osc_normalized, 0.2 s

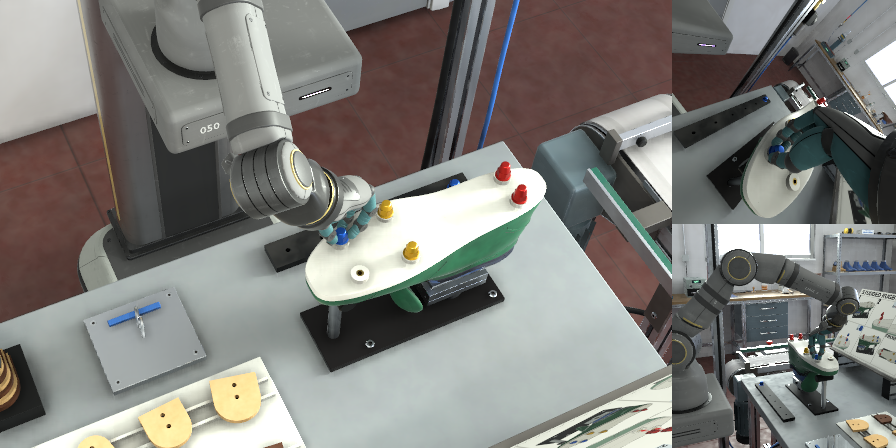R 474 -1 193, 0 0 -100, -20 98 0, 8, tips 13 28 105, 20 47 105, 6 51 105. Base. Camera 1105 -370 1223, -51 29 -81, 44 90 5

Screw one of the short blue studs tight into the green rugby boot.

[-0.002, 0.001, -0.001, -0.001, 0.001, -0.623, 1.00, -0.001, 0.020, -0.004, 0.000, -0.010, -0.005, -0.003, -0.007, -0.003, 0.000, 0.000, 0.000]
